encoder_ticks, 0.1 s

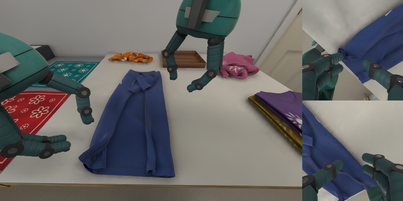R joints 93 50 -86 110 -90 71 29, 409 -75 923, 4 8 -100, -63 -77 -9, 33, tips 0 -26 146, 12 25 147, -12 24 147. L joints 81 71 -88 137 -102 57 47, 298 135 889, 2 -28 -96, 79 -58 19, 33, tips 0 25 145, 12 -24 147, -12 -24 147. Torso joints 487. Base. Head 0 42. Camera 192 0 1050, 74 0 -67, 0 -100 0
3111,2613,1069,3305,1019,2861,2379,33,0,-26,146,12,25,147,-12,24,147,2967,2853,1050,3605,883,2692,2587,33,0,25,145,12,-24,147,-12,-24,147,487,0,0,2048,2047,2526

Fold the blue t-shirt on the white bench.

3103,2609,1067,3344,1006,2857,2508,33,0,-26,146,12,25,147,-12,24,147,2964,2835,1053,3608,867,2717,2675,33,0,25,145,12,-25,147,-12,-24,147,487,0,0,2048,2046,2526
